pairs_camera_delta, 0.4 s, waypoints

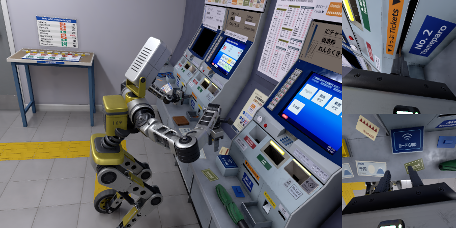R 214 162 1185, 8 86 51, 36 45 -81, 47. L 149 -145 1882, 84 -16 52, -11 89 44, 0. Base. Camera 778, 11 -89 -44

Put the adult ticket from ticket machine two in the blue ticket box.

L: position x=-25 y=+0 z=-7 | base forward=+0 left=+0 turn_left=+0.0
